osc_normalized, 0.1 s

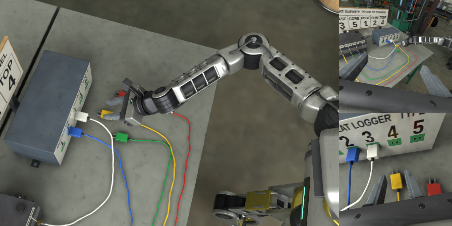R 632 -203 45, 76 6 -65, 9 -100 0, 38. L 266 298 373, 63 -70 -33, -74 -67 1, 110. Camera 460 249 1108, -1 -42 -91, -97 -23 11

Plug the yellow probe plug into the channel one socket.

[0.012, 0.001, -0.047, 0.000, 0.000, 0.000, 0.32, 0.000, 0.000, 0.000, 0.000, 0.000, 0.000, -1.00]
